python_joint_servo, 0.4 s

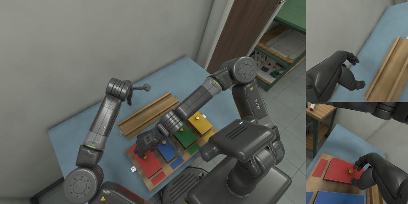R joints 143 8 -103 110 108 -37 26, 366 152 911, 0 2 -100, 25 97 2, 28, tips 15 25 124, 24 68 126, 6 68 126, -10 40 66, -21 39 59. L joints 124 30 -84 84 88 -74 27, 621 80 977, 0 1 -100, -87 48 1, 59, tips 15 -10 125, 24 -84 126, 6 -84 125, -10 -40 66, -22 -39 59. Torso joints 125. Base. Camera 206 227 1586, 45 -31 -84, -58 -81 -1
right.servo_j([2.496, 0.143, -1.802, 1.917, 1.888, -0.643, 0.462])
right.gripper.move(0.028)
right.move_thumb(0.015, 0.025, 0.124)
right.move_index(0.024, 0.068, 0.126)
right.move_middle(0.006, 0.068, 0.126)
right.move_ring(-0.010, 0.040, 0.066)
right.move_little(-0.021, 0.039, 0.059)
left.servo_j([2.156, 0.528, -1.462, 1.464, 1.533, -1.296, 0.479])
left.gripper.move(0.059)
left.move_thumb(0.015, -0.010, 0.125)
left.move_index(0.024, -0.084, 0.126)
left.move_middle(0.006, -0.084, 0.125)
left.move_ring(-0.010, -0.040, 0.066)
left.move_little(-0.022, -0.039, 0.059)
torso.move(0.125)
base.move(0.000, 0.000, 0.000)

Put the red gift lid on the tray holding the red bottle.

right.servo_j([2.521, 0.425, -1.733, 2.028, 2.031, -0.796, 0.267])
right.gripper.move(0.060)
right.move_thumb(0.015, 0.009, 0.124)
right.move_index(0.024, 0.084, 0.126)
right.move_middle(0.006, 0.084, 0.126)
left.move_middle(0.006, -0.085, 0.125)
left.move_little(-0.021, -0.039, 0.060)
